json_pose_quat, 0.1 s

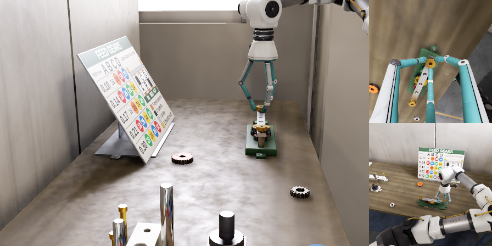R 204 -530 971, 0 0 -100, -60 80 0, 23, tips 0 -18 199, 16 9 199, -16 9 199. Base. Camera 1200 429 1324, -57 -77 -28, -80 60 -1
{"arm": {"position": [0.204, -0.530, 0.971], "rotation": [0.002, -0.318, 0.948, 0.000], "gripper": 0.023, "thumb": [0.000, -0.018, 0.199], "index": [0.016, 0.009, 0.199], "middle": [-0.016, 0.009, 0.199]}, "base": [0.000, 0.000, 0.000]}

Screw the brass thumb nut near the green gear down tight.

{"arm": {"position": [0.203, -0.530, 0.971], "rotation": [0.001, -0.014, 1.000, 0.000], "gripper": 0.009, "thumb": [0.000, -0.005, 0.195], "index": [0.003, 0.000, 0.195], "middle": [-0.002, 0.001, 0.194]}}
